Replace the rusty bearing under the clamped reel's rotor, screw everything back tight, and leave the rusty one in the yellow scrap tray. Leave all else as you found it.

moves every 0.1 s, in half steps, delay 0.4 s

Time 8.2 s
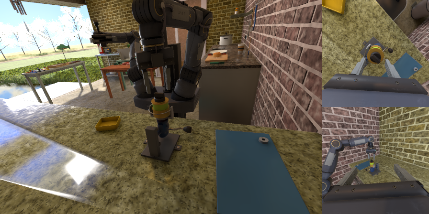C527 R420497465546509412412495453110e442500578 L489542364500600500599500516057e537491425

hold
hold
hold
hold
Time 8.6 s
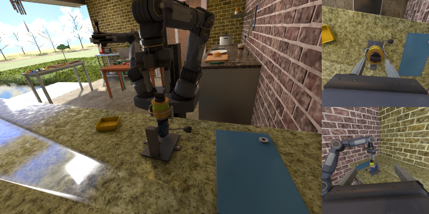C527 R420497465546509412412495453110e442500578 L488542364500600500593500462057e538493423

L502498503
L503496505
hold
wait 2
L501510502500500500492
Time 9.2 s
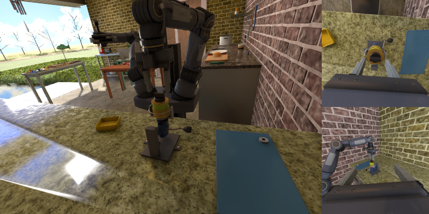C527 R420497465546509412412495453110e442500578 L489542364500600500591500459057e538493423

L501522502
L501526502
L501524502
L501522502
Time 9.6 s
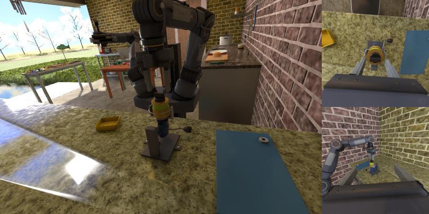C527 R420497465546509412412495453110e442500578 L489542364500600500591500459057e539492424

L501520502
L501510502
hold
hold
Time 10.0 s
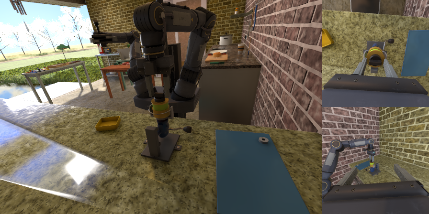C527 R420497465546509412412495453110e442500578 L489548364500600501591500459049e539493423

L502498503498500501460
L502500503498500501460
L501498502500500500460
hold
hold
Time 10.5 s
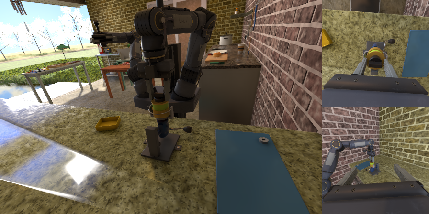C527 R420497465546509412412495453110e442500578 L489550364500600501591500459049e540493423

hold
hold
L502500503500500500460
L501500502500500500490
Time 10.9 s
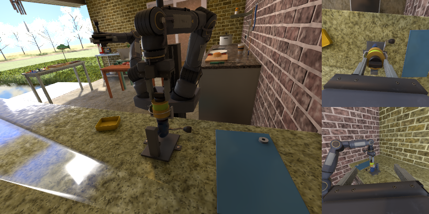C527 R420497465546509412412495453110e442500578 L489550364500600500591500459049e540493423

L501500502500500500490
L501500502500500500490
hold
hold
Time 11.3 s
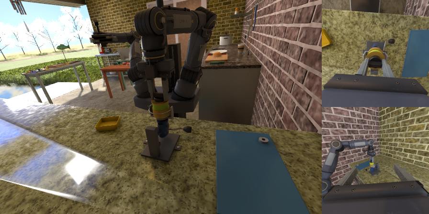C527 R420497465546509412412495453110e442500578 L489550364500600500591500459037e540493423

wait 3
L501500502498464501500
L501500502500426500500
L501500502500396500500
L501500502500386500500
L501500502500382500500
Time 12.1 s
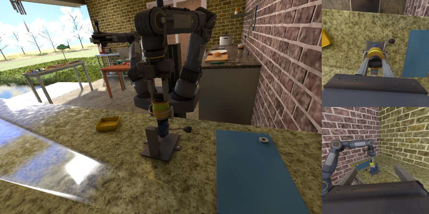C527 R420497465546509412412495453110e442500578 L489550364500600501591500459037e540493423

L501498502499380498500
L502498503500376500500
L502498503500378500500
L502498503502380499500
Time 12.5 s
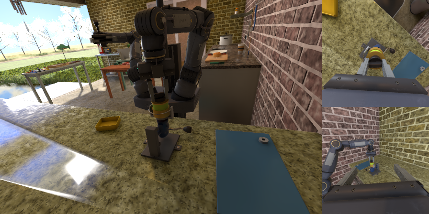C527 R420497465546509412412495453110e442500578 L489550364500600500597500526037e538491425

L502498503502376499500
L502498503502376499500
L502498503502380499500
L502498503500380500500
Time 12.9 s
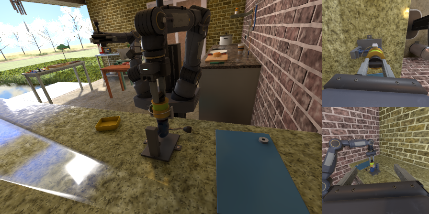C527 R420497465546509412412496453110e442500578 L489550364500600500541500591037e535489427

L502498503501376502500
L502498503501378502500
L502498503501378502500
L502498503501378502500
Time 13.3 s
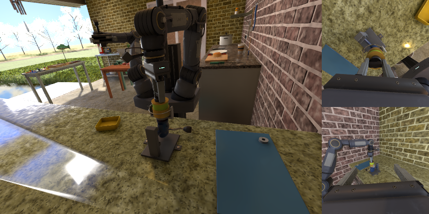C527 R420497465546509412412495453110e442500578 L489550364500600500454500589037e532488430

L502498503501376502500
L502498503501378502500
L502498503501378502500e475498512
L502498503499378503500
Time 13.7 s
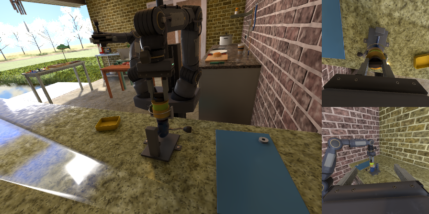C527 R420497465546509412412495453110e442500578 L489550364501600499402501520037e528487432

L501498502499378503500
L501498502499380503500
L501498502498376501500
L501498502498378501500
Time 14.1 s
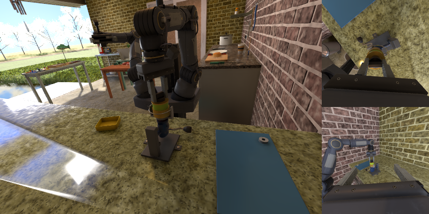C527 R420497465546509412412495453110e442500578 L489550364501600500424501436037e523486434

L501498502498380501500
L501500502498390501500
L501500502498408501500
L501500502499444498500
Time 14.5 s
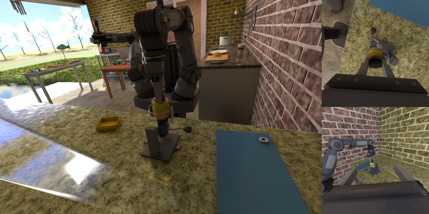C527 R420497465546509412412495453110e442500578 L489550364500600501503501400037e518486436

hold
hold
hold
L501500502498500501512
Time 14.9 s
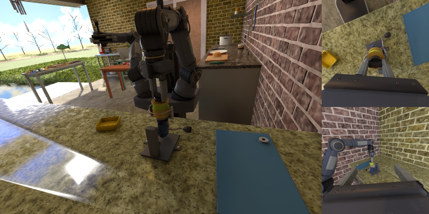C527 R420497465546509412412495453110e442500578 L489550364500600501573501431037e514487438

hold
hold
hold
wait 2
L504496502499520498500
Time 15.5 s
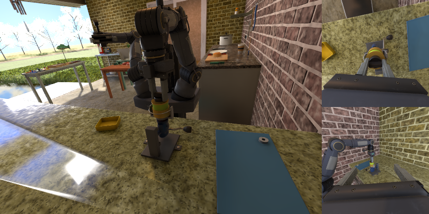C527 R420497465546509412412495453110e442500578 L489550364500600500579500439037e513487438

L504498502499554498500
L503498501500588500500
L503498501500608500500
L503498501500620500500
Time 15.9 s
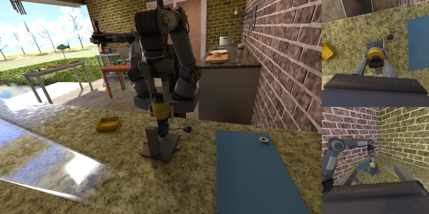C527 R420497465546509412412495453110e442500578 L488550364500600500578500437049e513487438

L501500502500620500500
L501500502500620500500
L501498502500624500500
L502498503500620500500
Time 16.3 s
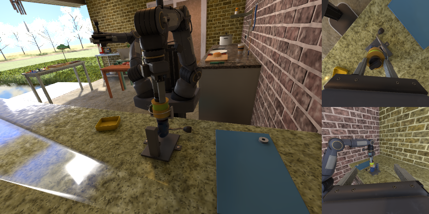C527 R420497465546509412412495453110e442500578 L489550364500600500522500402049e517486437

L501498502500622500500
L503500501500622500500
L503498501500624500500
L502498503500622500500
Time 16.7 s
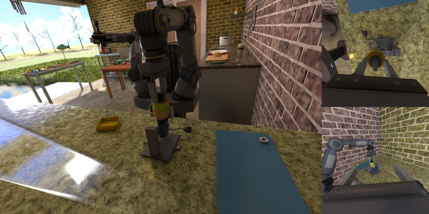C527 R420497465546509412412495453110e442500578 L488550364500600500438500422049e522486435

L501498502500622500500
L501500502500622500500
L501500502500622500500
L501498502500622500500
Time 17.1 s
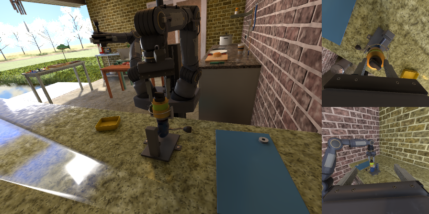C527 R420497465546509412412495453110e442500578 L489550364500600500400500499049e527487433

L503498501500620500500
L501498502500622500500
L502500503500622500500
L502500503500624500500
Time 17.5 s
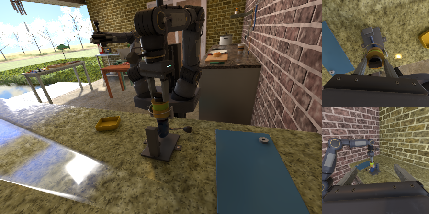C527 R420497465546509412412495453110e442500578 L489550364500600500437500578049e531488430

L501498502500622500500
L501498502498622501500
L503500501498622501500
L501500502500620500500
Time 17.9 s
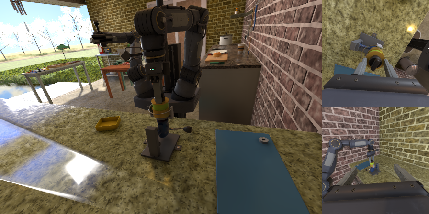C527 R420497465546509412412495453110e442500578 L489550364500600500522500598049e534489428

L501498502500622500500
L501498502500618500500
L501498502500602500500
L501500502498574501460
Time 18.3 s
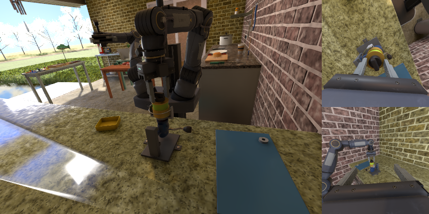C527 R420497465546509412412495453110e442500578 L489550364500600500590500545049e537491426

L504500502498536501460
L502498503500510500460
hold
hold
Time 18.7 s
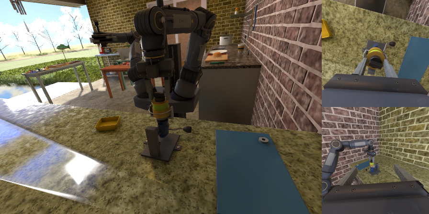C527 R420497465546509412412495453110e442500578 L488550364500600500594500467049e540493423

L501498502500498500461
hold
hold
L501498502500480500500
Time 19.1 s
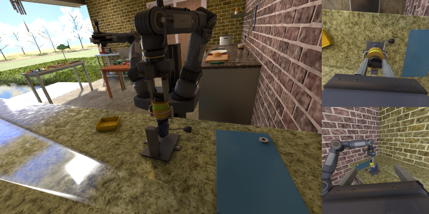C527 R420497465546509412412495453110e442500578 L489550364500600500591500459038e540493423

L501498502500446500500
L501498502500414500500
L501498502500394500500
L501498502500382500500
